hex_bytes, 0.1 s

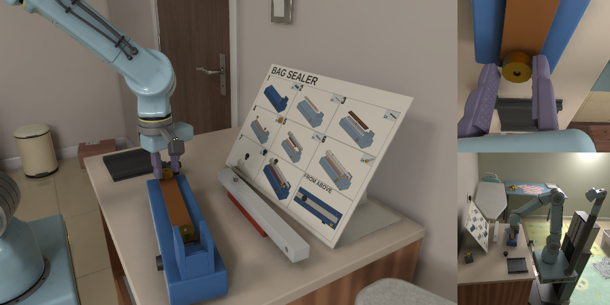R -147 319 634, -1 100 0, -70 -1 -71, 32. Base. Camera 398, -1 40 92, 100 2 0

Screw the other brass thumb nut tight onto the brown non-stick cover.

81B7F67FF7F88056378E9800800800
